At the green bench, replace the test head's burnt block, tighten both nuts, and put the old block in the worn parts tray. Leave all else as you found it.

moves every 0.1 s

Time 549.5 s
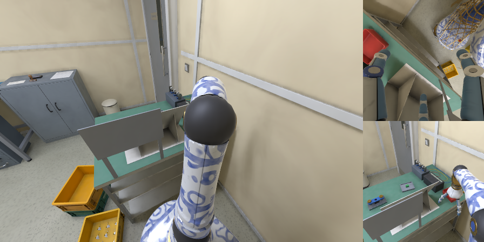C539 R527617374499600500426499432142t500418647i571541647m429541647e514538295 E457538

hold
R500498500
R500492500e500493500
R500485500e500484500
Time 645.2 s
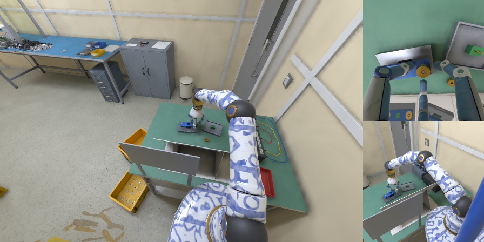C549 R525675396500600499572499431043t500470647i525515647m474515647e553581327 E511549

R499500501500495500500t500505500i495497500m505497500
R499500501500493500500t500505500i495497500m505497500
R500500501500488500500t500505500i495497500m504497500
R500500500501481500500t500505500i495497500m505497500
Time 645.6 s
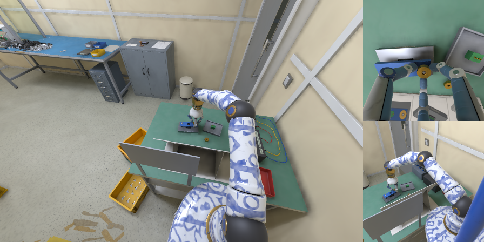C549 R525675397500600499582499443030t500477646i520511647m480512647e553581327 E511549

R500500500501471500500t500505500i495497500m505497500
R500499500500461500500t500505500i500499499m505497500
R499500500499452500500t500505500m501500500e511509502
R500500500500445500500t500503499i493495497m507498497
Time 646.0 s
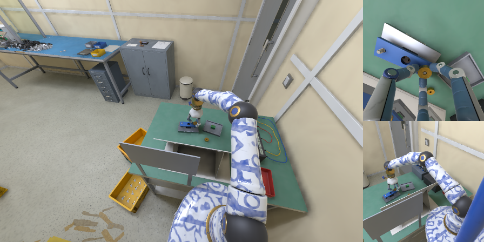C549 R525675396501600499600499502026t500481647i520512647m481509648e556583327 E511549

R501500500500442500500t500508496i484491493m515494493
R500499500500442500500t500513492i477488488m523490487
R500499501500442500500t500515492i477488487m524490486e510509502
R500499501500442500500t500514493i478488488
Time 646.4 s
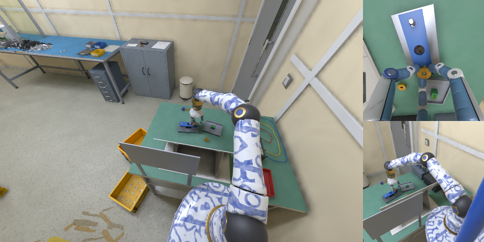C549 R526675396501600500563499577023t500482646i517510646m481507647e560586328 E511549

R500499501500442501500m524492487
R500499501500441501500i479489488e509509501
R500498501500441500500m525493487
R499499501500442500500
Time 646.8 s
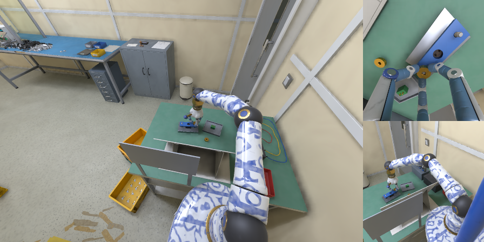C549 R527675396500600501481499598023t500482646i517509646m481507647e564590328 E511549

R499499500500442500500e506508501
R499498500500441500500i478491489m525494487
R498499501500441500500e506511501
R498499501500442500500
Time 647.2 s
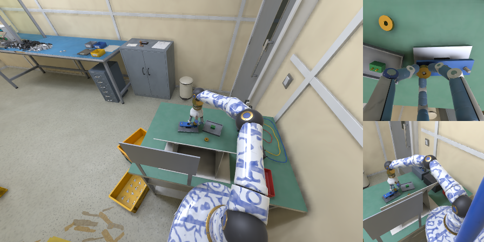C549 R527675397500600501413499549023t500482646i517509647m482508647e566593329 E511549

R498499500500442500500
R498499500500441500500
R497499499500441500500e504508501
R497499499500442500500
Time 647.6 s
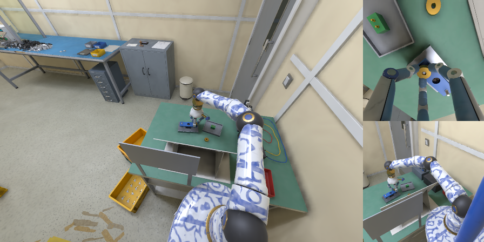C549 R526675398500600500406500465023t500482646i517509647m482508647e568597329 E511549

R497499499500442500500
R497499498500441500500e503507501
R498499498500441500500i477492488m525493487
R498499498500441501500
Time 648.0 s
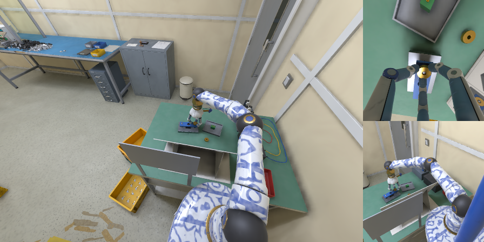C549 R525675398500600500467500406023t500482646i518509647m482508646e569600329 E511549

R498499498500441500500e503507500
R499499498500446500500
R499499498500466500500
R499499498500487500500
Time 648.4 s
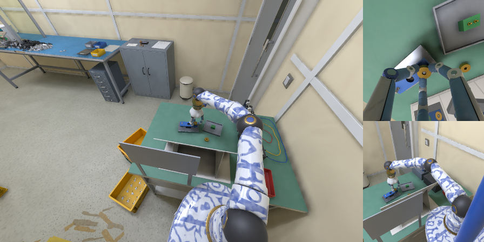C549 R525675397500600500529500404022t500482646i518509647m483508646e570601329 E511549

hold
hold
R499499498500504500500t500510495i482493491m518493491
R500499498500508500500t500503499i493498498m507498498
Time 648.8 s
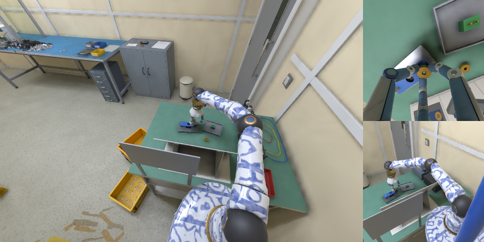C549 R525675397500600500526500403023t500481646i518509647m483508646e570601329 E511549

R500499498499518500500t500499500i500501500m499500500
R500499498499530500500t500499500i501501500m499501500e499499500
R499500499500543500500t500499500i501502500m499501500
R500500499500553500500t500499499i501502499m498501499
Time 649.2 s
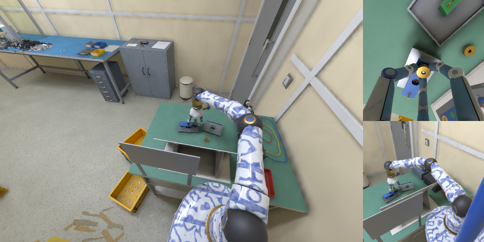C549 R525675397500600500476499403028t500478647i520510647m481509647e570600329 E511549

R500499500500557500500t500496499i504504499m495503499e499496499
R500500500500558500500t500495500m496503500
R500500500500558500500t500495500i502502500m497503500
R500499500500558500500t500498500
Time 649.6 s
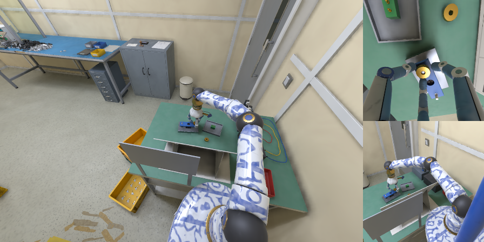C549 R526675398500600500411500455038t500473646i523513647m477512646e569598329 E511549

R500499500500558500500e497494499
R500499500500558500500
R500500500500558500500
R499500499500558500500e496493499
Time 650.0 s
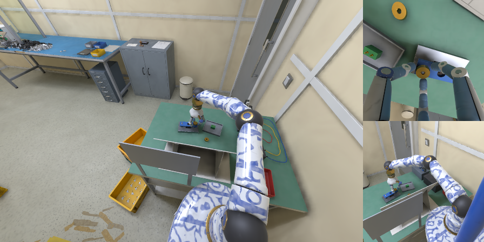C549 R526675397500600501408500539038t500473646i523513647m477513646e567594329 E511549

R499499500500558500500
R500499500500557501500
R500499499500557500500e497494499
R501499499500558500500
